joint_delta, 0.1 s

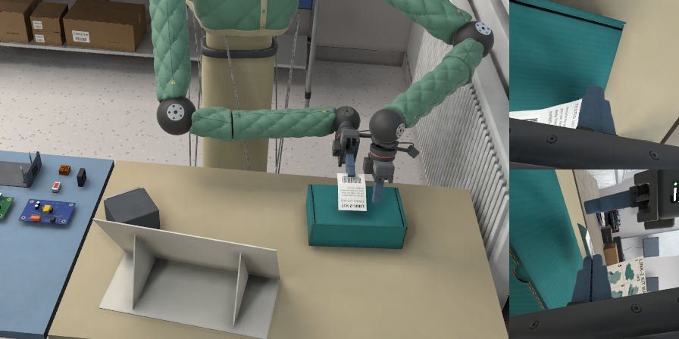R joints 44 2 -88 93 -36 -95 -1, 693 260 1001, 98 -9 -17, 17 -2 98, 0. L joints 56 53 -70 103 59 -77 -47, 791 310 997, 23 -2 -97, 97 -10 23, 0. Torso joints 887. Base. Camera 2065 -174 2147, -77 9 -63, 9 100 4

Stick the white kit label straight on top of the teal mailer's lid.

R492501496489493507510500 L500499500500499500501500 B500500500
